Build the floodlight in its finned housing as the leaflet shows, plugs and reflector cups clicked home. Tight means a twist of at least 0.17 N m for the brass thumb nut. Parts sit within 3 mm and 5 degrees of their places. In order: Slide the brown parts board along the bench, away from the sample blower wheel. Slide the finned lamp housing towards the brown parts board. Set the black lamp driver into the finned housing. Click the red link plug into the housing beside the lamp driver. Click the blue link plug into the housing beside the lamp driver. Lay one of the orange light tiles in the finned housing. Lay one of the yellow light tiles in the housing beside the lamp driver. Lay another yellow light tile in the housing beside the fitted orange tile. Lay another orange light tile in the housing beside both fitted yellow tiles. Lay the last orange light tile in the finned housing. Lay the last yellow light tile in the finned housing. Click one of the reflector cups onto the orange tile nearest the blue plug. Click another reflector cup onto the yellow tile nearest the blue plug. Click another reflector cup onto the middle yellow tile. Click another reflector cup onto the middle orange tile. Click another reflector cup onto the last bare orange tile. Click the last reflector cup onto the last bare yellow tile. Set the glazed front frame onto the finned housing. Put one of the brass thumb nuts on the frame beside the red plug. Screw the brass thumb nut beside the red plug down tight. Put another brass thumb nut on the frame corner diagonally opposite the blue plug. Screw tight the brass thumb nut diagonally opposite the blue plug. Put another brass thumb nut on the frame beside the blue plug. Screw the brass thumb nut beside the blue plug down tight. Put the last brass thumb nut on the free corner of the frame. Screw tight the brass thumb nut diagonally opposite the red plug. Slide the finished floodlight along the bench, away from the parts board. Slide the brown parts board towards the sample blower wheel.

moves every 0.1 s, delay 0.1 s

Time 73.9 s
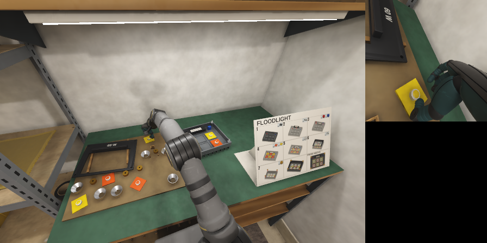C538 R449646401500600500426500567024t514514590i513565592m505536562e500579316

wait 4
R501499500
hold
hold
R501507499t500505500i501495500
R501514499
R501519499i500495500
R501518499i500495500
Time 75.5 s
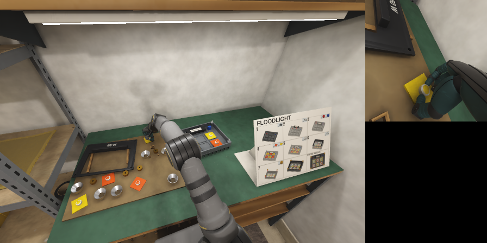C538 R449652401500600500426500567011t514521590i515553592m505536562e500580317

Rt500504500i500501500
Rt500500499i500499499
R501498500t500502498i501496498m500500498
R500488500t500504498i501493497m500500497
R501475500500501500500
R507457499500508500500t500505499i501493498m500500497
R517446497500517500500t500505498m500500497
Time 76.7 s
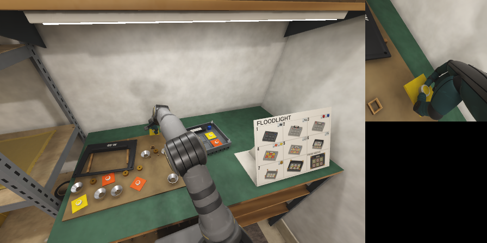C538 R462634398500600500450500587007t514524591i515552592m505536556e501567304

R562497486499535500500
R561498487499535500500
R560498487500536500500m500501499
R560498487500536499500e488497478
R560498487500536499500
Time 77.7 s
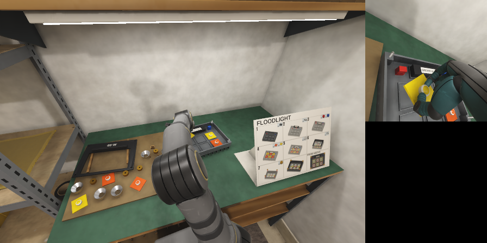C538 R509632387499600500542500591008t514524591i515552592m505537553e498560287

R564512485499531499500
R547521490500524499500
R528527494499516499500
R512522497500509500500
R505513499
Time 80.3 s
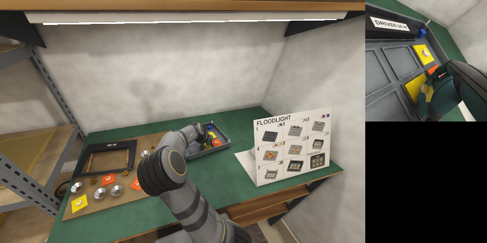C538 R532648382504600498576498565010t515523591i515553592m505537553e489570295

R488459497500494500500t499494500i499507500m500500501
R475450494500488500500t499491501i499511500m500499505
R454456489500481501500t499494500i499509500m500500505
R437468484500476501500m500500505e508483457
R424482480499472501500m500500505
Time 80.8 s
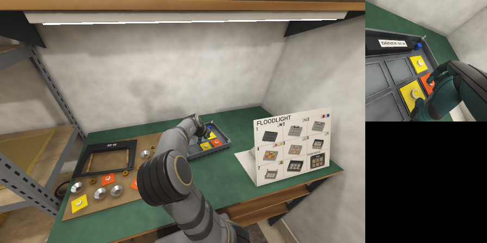C538 R525634380504600499569498572023t514514591i514563592m505537557e492564286

R419491477499470501500
R417498472499467501500
R419501467500466501500
R421503460500465502500
R425504454499465502500
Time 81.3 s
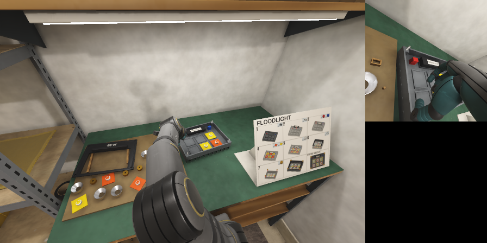C538 R494629371504600500535498594025t513514591i514565592m505537562e495559271

R430506448499465502500
R434508443499466501500
R437510439499467501500
R441513437499469501500
R447521440498472501500
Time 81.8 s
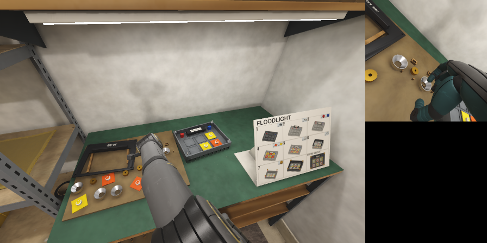C538 R466632351502600501489499599025t513514591i514565592m505537562e504556260

R455529448498476501500
R469534464499482501500
R483535480499488501500
R493525492
hold
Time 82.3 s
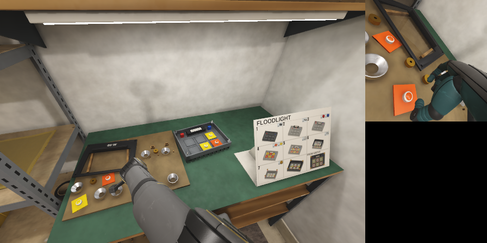C538 R450642332501600501459500591025t513514591i514565592m505537562e506556257

R500506500
hold
hold
hold
R502507501t500503500i500497500
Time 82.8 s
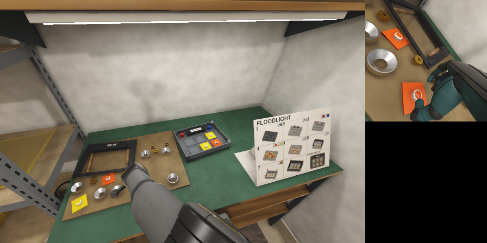C538 R449646332500600500457500590025t513514591i514565592m505537562e505556259

R503514501t500505500i500495500
R503518501i500495500
R502518501i501495500
R501513501i501495500
Rt501501500i501495500
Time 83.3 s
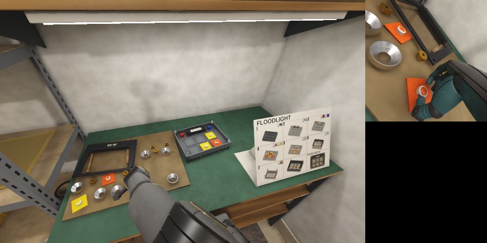C538 R450651332500600500457500590017t513518591i514559592m505537562e502557260

Rt501503500i501495500
Rt500504500i500495500
Rt500504500i500495500
Rt500504500i500495500
Rt500499500i500499500
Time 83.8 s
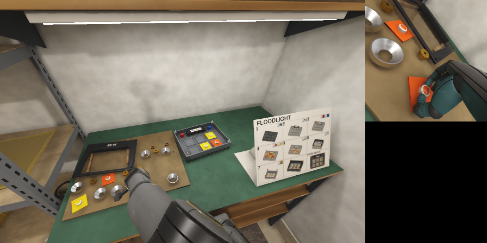C538 R450652332500600500457500590009t514522591i515552592m505537562e501557260

Rt500501499i500498499
Rt501504498i501496498m500500497
R501499501t501506498i501495498
R501489501i501495498
R503478504t500506498i501493498m500500497
R511471518500503501500i501493497
R522469535500507500500m500500497
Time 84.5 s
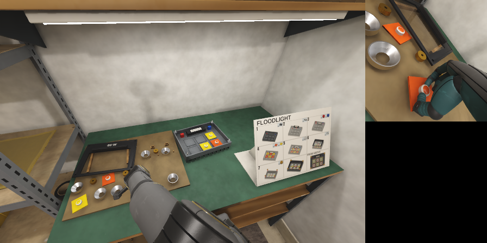C538 R450649332500600500457500590008t515524591i515552592m505537558e503556260

R533473552500511500500
R540479562500515500500m500500498
R544484567500517500500
R547487568500519500500m500500498
R550490567500521500500
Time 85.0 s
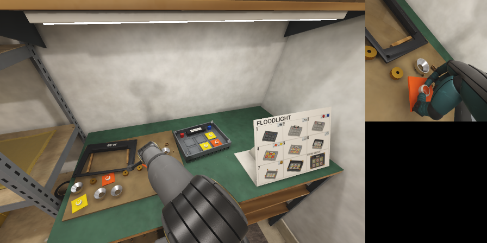C538 R463640353500600500473500596008t514524591i515552592m505537555e506554267

R555492564500522500500
R560494560500522500500m500501499
R564495556500522500500
R568496551501522500500
R571497546501522500500
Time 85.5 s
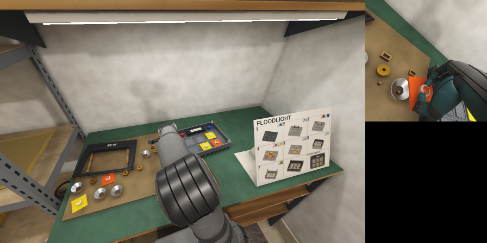C538 R485637376500600499502501600008t514524591i515552592m505538553e501557279

R574498541501521500500
R576499537500519500500
R574501534500517500500
R568504531500514500500
R554508524501511500500
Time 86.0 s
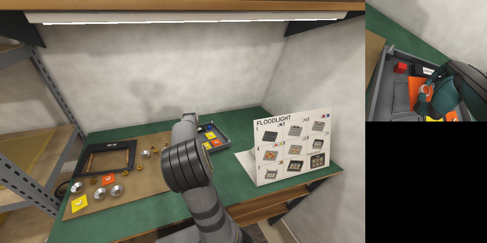C538 R513636392500600499528501596008t514524591i515552592m505538553e501560292

R538512517
R522510509501504499500
hold
R504503502500501500500
hold
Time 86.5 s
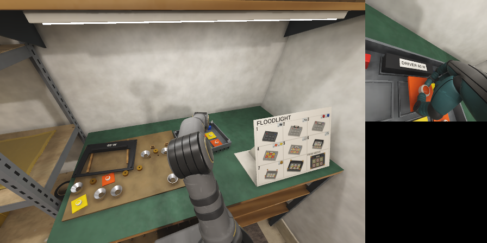C538 R525640397500600500536500593008t514524591i515552592m505538553e504563301

hold
hold
R500506500501499499500
R500512500
R500517499501499499500
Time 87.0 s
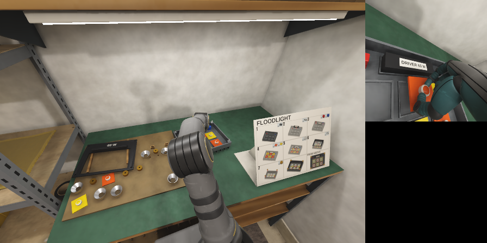C538 R525641398500600500535500594008t514524591i515552592m505538553e504564301

R500518499501499499500
R500516500
R500513500
hold
hold
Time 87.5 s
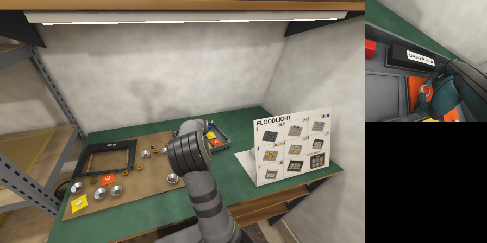C538 R525647397501600501534498594008t514524591i515552592m505538553e503565303

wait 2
Rt500504498i501494497
R501500501t500501499i500498499
Rt500499500i500501500
R501498501t500498500
R500488500t500498500i500502500
R498476499500499500500t500497500i500503500
R487463493500494500500t499494500i499507500m500500501
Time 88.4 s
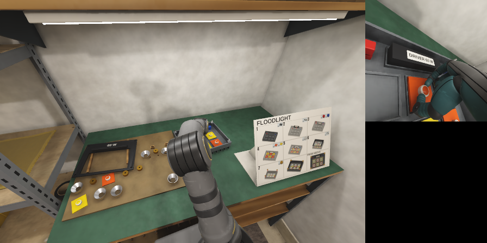C538 R525646397501600501534498594011t514522591i515554592m505538553e503565303

R473458485500488500500t499491501i499511500m500499505
R454467475500481500500t499494500i499509500m500500505
R440481467500476500500m500500505
R430493462499472501500m500500505e514483465
R425500459499469501500
